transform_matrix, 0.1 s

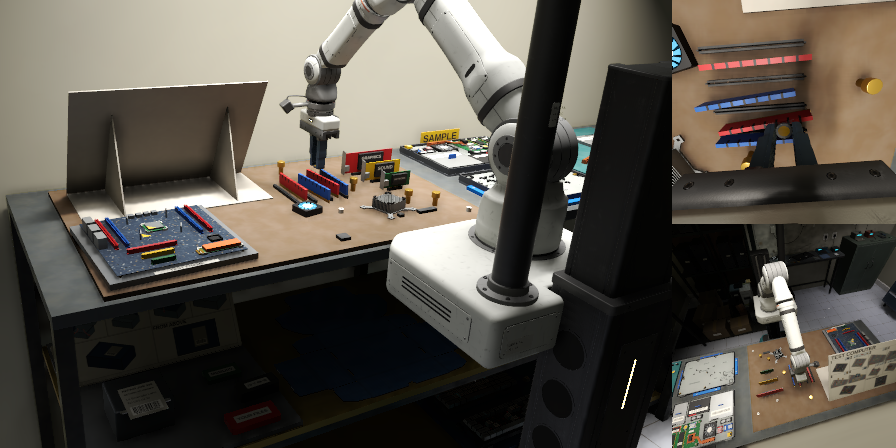R 671 59 922, 1 0 -100, 100 2 1, 19. Base. Camera -696 832 1430, 78 -48 -39, -50 -86 6
matrix: -0.024 1.000 0.012 0.671 1.000 0.025 -0.003 0.059 -0.004 0.012 -1.000 0.922; gripper: 0.019
base: 0.000 0.000 0.000

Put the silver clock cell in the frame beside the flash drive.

matrix: -0.026 1.000 0.006 0.629 1.000 0.026 -0.001 0.107 -0.001 0.006 -1.000 0.925; gripper: 0.016
